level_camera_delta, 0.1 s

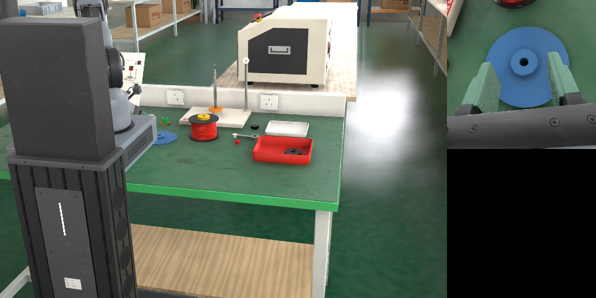R -280 593 1680, 84 53 7, 8 0 -100, 56. Base. Camera 651, -1 38 92, 100 2 0

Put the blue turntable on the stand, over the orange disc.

R505506500500500500500 B500500500
